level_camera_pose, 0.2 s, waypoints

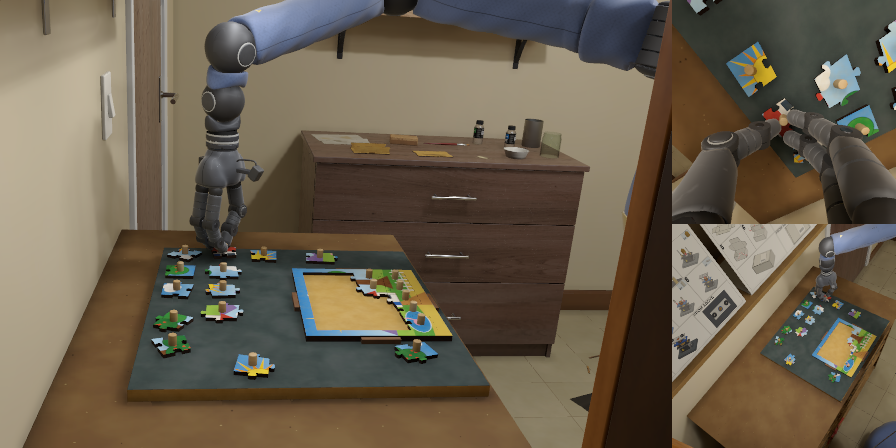R -190 457 1300, 0 100 0, -48 0 -88, 5, tips 0 -15 177, 15 13 179, -15 10 178. Base. Camera 510, 2 30 95, 100 -7 0
R453614575500600500452500412005t500500500i500500500m500500500 B500500500

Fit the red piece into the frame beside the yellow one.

R461607570500600500467500406003i500499500
